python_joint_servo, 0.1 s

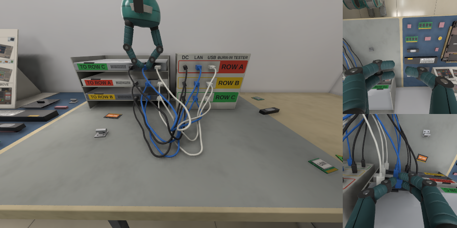R joints 120 24 -83 63 102 -82 -37, 556 81 160, 6 9 -99, -19 98 8, 5, tips 0 -15 145, 12 5 144, -12 10 147. L joints 92 105 -52 120 110 -93 -54, 399 359 243, 10 -1 -100, 10 100 0, 19, tips 0 19 129, 12 -18 131, -12 -17 130. Torso joints 428. Base. Head 0 29. Camera 193 0 189, 88 0 -48, 0 -100 0
right.servo_j([2.097, 0.422, -1.440, 1.098, 1.785, -1.432, -0.645])
right.gripper.move(0.005)
right.move_thumb(0.000, -0.015, 0.145)
right.move_index(0.012, 0.005, 0.144)
right.move_middle(-0.012, 0.010, 0.147)
left.servo_j([1.606, 1.837, -0.907, 2.090, 1.912, -1.622, -0.943])
left.gripper.move(0.019)
left.move_thumb(0.000, 0.019, 0.129)
left.move_index(0.012, -0.018, 0.131)
left.move_middle(-0.012, -0.017, 0.130)
torso.move(0.428)
base.move(0.000, 0.000, 0.000)
head.move(-0.001, 0.500)

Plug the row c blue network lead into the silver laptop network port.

right.servo_j([2.099, 0.420, -1.442, 1.095, 1.778, -1.427, -0.646])
right.gripper.move(0.022)
right.move_thumb(0.000, -0.021, 0.146)
right.move_index(0.012, 0.021, 0.147)
right.move_middle(-0.012, 0.020, 0.147)
left.servo_j([1.605, 1.837, -0.907, 2.089, 1.912, -1.622, -0.945])
left.gripper.move(0.020)
left.move_thumb(0.000, 0.020, 0.130)
head.move(0.001, 0.500)
